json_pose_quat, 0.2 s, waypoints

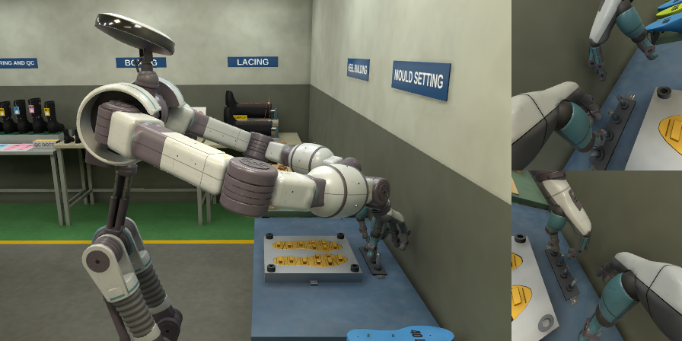R 836 -147 940, -1 0 -100, 82 57 -1, 118, tips 22 -12 153, 33 127 155, 8 125 155. L 833 23 911, 1 0 -100, -83 55 -1, 25, tips 21 -36 153, 34 -80 155, 9 -81 154. Base. Camera 439 -1426 1547, -2 97 -26, 100 1 -1
{"right": {"position": [0.836, -0.147, 0.940], "rotation": [0.003, -0.464, -0.886, 0.004], "gripper": 0.118, "thumb": [0.022, -0.012, 0.153], "index": [0.033, 0.127, 0.155], "middle": [0.008, 0.125, 0.155]}, "left": {"position": [0.833, 0.023, 0.911], "rotation": [0.003, -0.472, 0.882, -0.002], "gripper": 0.025, "thumb": [0.021, -0.036, 0.153], "index": [0.034, -0.080, 0.155], "middle": [0.009, -0.081, 0.154]}, "base": [0.000, 0.000, 0.000]}

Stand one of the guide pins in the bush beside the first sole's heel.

{"right": {"gripper": 0.119, "thumb": [0.022, -0.014, 0.152], "index": [0.034, 0.130, 0.154], "middle": [0.009, 0.130, 0.154]}, "left": {"thumb": [0.022, -0.035, 0.153], "index": [0.034, -0.081, 0.154]}}
